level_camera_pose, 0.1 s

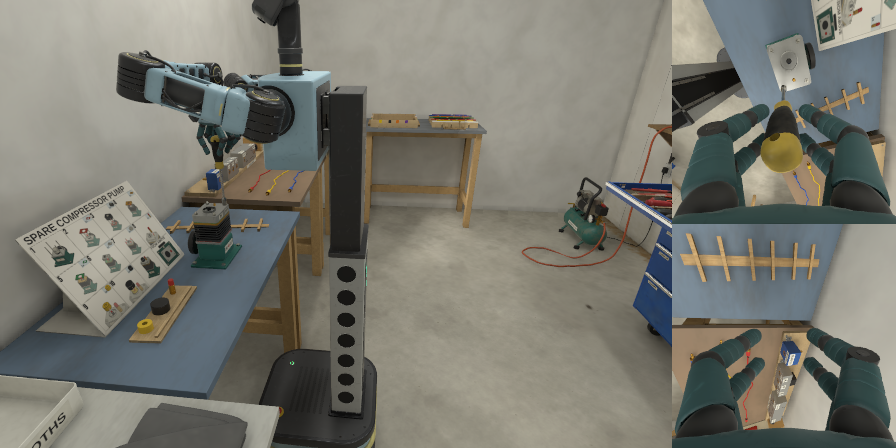R -429 342 1501, -35 93 14, -94 -34 -8, 46, tips 18 -31 131, 19 31 131, -19 31 131, -19 -31 131. L -373 306 1228, 0 100 0, -91 0 42, 30, tips 19 23 131, 19 -23 131, -19 -22 131, -19 23 131. Base. Camera 667, 0 42 91, 100 0 0
R393586625465593514406466492046t500500500i500500500m500500500r500500500 L407577557500600500409500542030t500500500i500500500m500500500r500500500 B500500500

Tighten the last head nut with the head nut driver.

Rm500501500r500499500 L407575557500600500401500486029t500499500r500501500
